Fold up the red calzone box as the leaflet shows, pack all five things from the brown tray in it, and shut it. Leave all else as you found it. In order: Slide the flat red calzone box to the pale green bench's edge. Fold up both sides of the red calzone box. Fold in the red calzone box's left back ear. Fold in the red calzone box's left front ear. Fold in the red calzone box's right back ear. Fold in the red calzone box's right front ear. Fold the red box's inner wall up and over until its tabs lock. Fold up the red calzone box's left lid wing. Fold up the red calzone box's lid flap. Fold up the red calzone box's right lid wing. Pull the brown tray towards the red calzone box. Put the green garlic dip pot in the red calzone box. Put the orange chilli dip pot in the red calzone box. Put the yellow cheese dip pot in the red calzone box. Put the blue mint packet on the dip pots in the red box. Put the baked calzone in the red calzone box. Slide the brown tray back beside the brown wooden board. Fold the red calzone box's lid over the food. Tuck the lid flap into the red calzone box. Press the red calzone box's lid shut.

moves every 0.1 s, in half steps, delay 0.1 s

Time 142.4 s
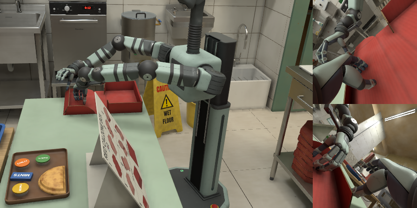C526 R390683675480559421486419443072t516496604i518580606m503580605r490581602e454650752 L416698659499600501551501414040t513486605i518434605m503434605r489434602e497641625

R468508505t497498499
R476510519t498501500
R478508541t499504501
R479506563500500500500t500505501m500499500r500499500 Lt498496500i500492500
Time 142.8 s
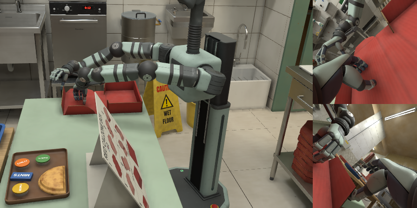C526 R383685676481559421486419443076t513492603i518580606m503580605r490581602e452658746 L415698660499600501551502414040t513487604i518435605m503434605r489434602e497641625

R495508563504500500500t500505501r500498500
R516508544506498499500t500513502i499495501m500497500r500495500
R531504528508498498500t500504500i500498500r500498500
R533504525510498497500t500505500i500496500m500495500r500496500
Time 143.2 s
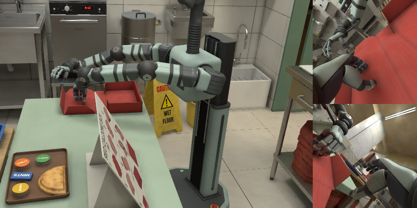C526 R382686688481561423486420441068t513498605i518580606m503579605r490579602e454662749 L415698660499600501551501414041t513487604i518434605m503434605r489434602e497641626

R532504527510500497500m500495500r500496500 Lt497496501
R532506527508498498500t500504500i500497500m500495500r500495500 Li500493501
R532506527509498499500t500504500i500497500m500495500r500496500 Li500494501m500497502
R531508526511498498500t500504500i500497500m500496500r500496500 Lt497496500i500497501
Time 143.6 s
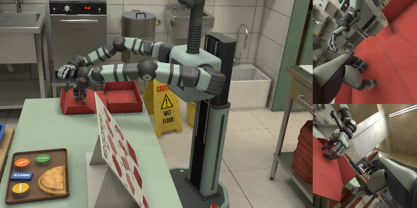C526 R390687694483566427485425436059t513503605i518576606m503574605r490574602e456651757 L415698660499600500551501414042t513487605i518431605m503434605r489434602e497641626

R531506526510498497500t500504500i500497500m500496500r500496500
R531506526510498497500t500504500i500497500m500496500r500496500 Li500498500
R531506526510498497500t500504500i500497500m500496500r500496500 Lt497496499
R530506524510498497500t500504500i500497500r500497500 Li500499500m501497501
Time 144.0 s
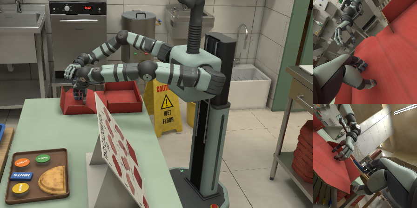C526 R397688700484571431485429431050t513508605i518572606m503569605r490569602e460643763 L415698660499600500551501414042t513487605i518431606m503435605r489434602e497641626

R522504517t500504500i500496500m500498500 Li500499500
Ri500496500 Li500500501
Ri500499500m500499500 Li500501500
Rt500510498i500495499m500497499
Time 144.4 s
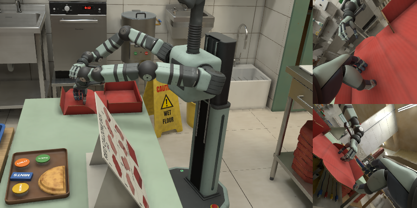C526 R401689703486574434485433428042t513512605i518568606m503566605r490567602e463638766 L415698660499600501551501414042t513488605i518431606m503435605r489434602e497641626

Rt499500500i500498500m500499500 Li500502500m500496501
Rt500499500m500501500
Ri500501500 Li500503500
R496502498m500501500 Lt497495499
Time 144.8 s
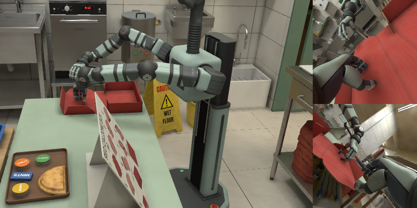C526 R401689703486574434485433428038t512515604i518565606m503565605r490566602e463639766 L415698660499600501551501414042t513488604i518432605m504435605r489434602e497641626

R495502499 Li500504500
R496502498 Lt497494499
Li500504500m500495502
Lt497494500i500505500
R500506500 Lm500494502
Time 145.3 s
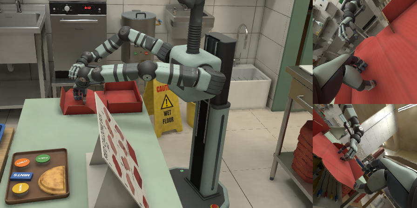C526 R401689703486574434485433428039t513514604i518566605m503566605r490566602e463639765 L415698660499600501551501414041t512487604i518432605m504435605r489434602e497641626

R501524497498500501500 Li500506500
R501542495496500500500
R501548490494500501500 Li500507500
R502544483494500501500 Lt498494500
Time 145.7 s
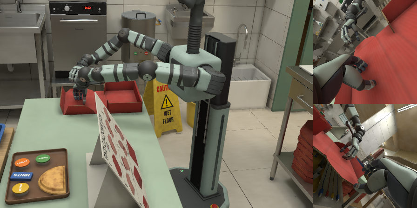C526 R401694703486573433485432429039t513514604i518566605m503566605r490566602e461643765 L415698660499600501551501414041t512487604i518432605m504435605r489434602e497641626

R505528469 Li500507500m500493502
R507508461498500501500 Li500507500
R505490469 Li500508500m499493502
R503480485
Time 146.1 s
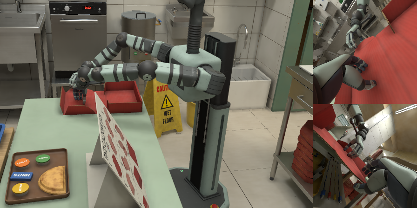C526 R402700697485571431485429431039t513514604i518566605m503566605r490566602e459647762 L415698660499600501551501414041t512487605i518433606m504435605r489434602e497641626

R500476493506500499500 Li500509499
R499474491512500497500
R499474487516500495500 Lm500493501
R500476484519500496500 Lt499493499
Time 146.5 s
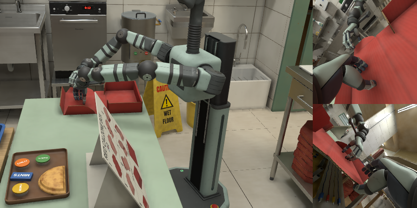C526 R402695695486575435485433427043t512510605i518566605m503566605r490566602e460638761 L415698660499600501551501414038t512487605i518439605m503434605r489434602e497641626

R500480479523500496500t501505500 Li500498500
R500482477526500494500t501506500 Li500496500
R502484471528500493500t501507500 Lt499494499i500494501
R501488467529500494500t501508500 Li500494501
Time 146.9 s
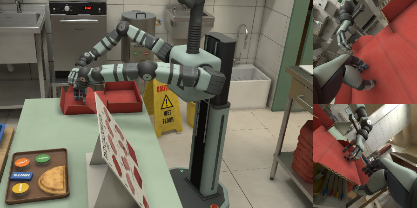C526 R403692691489585448482447417044t512509604i518566605m503566605r490566602e461625755 L415698660499600500551500414037t512486604i518440605m503433605r489434602e497641626

R502492464529500494500t501509500 Li500493501
R503498461526500494500t502510499 Li500492501
R503506461525500495500t502512499 Lt499495500i500491501m500496503
R502512464522500494500t503513499 Li500491501
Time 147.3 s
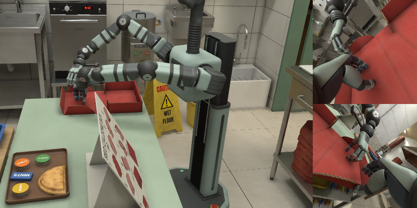C526 R403690686492593465481464409045t511508605i518566605m503566605r490566602e461618746 L416698660499600500551501414038t512486604i518439605m503432605r489434602e497641626

R501518467 Lt499496500i500490501m500497503
R502520471504500500500t503511499 Li500492500m500497502
R503522477 Li501493500m500498502
R503524482
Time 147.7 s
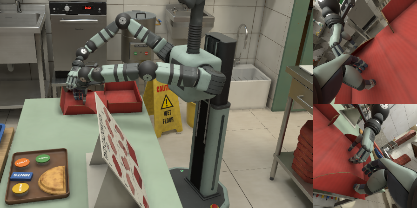C526 R404693681494597475480474405041t513512604i518566605m503566605r490566602e460615739 L415698660499600501551501414041t512486604i517433605m503433605r489434602e497641626

R501524486t502510499 Lt500496500i500498500
R500520488 Li500499500m500499501
R500514493t501505500 Lt501492499i499504500m500502500
R501508497499500498500t501501501 Lt501487498i499507499m500503499
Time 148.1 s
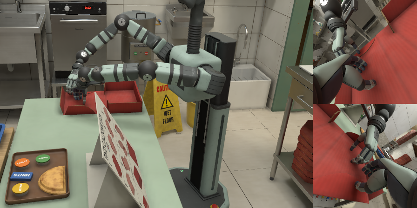C526 R404696678494597475480474405034t514519604i518566605m503566605r490566602e459616737 L415698660499600500551501414043t512487604i518429605m503434605r489434602e497641626

R500498504t500500501 Lt501483497i499510499m500505499
R499486510t500498501 Lt502482497i500511499
R497482518t500496501 Lt502483497i500509500
R494484522t500494501e509500523 Lt501489498
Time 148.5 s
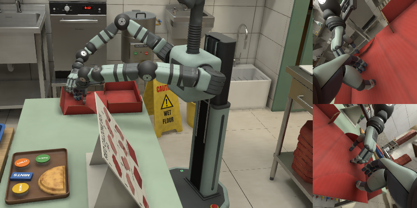C526 R404693680494597475480474405032t514521604i518566605m503566605r490566602e460615738 L415698660499600500551501414033t513480603i517430605m503438604r489434602e497642626

R495490524t500494500e506502522 Lt500501501m500499501
R498492520t500495500 Lt499514502i500503501m500496501r500501500
R497496515t500496500 Lt499515503i500501502m500494502r500500499
R498498513t500497500 Lt499517502m500493501
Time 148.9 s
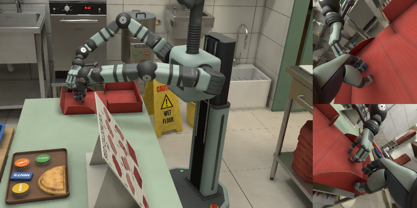C526 R403691684495597475480474406038t513514605i518566605m503566605r490566602e462614742 L415698661498600502551503414024t514474602i517434604m503439604r489434602e497642625

R497500511t500499500 Lt499516502i501501501m500494501
R497502511 Lt499516501m500495501
R497504511t500501500 Lt499515501r500500501
R499494510 Lt499516501
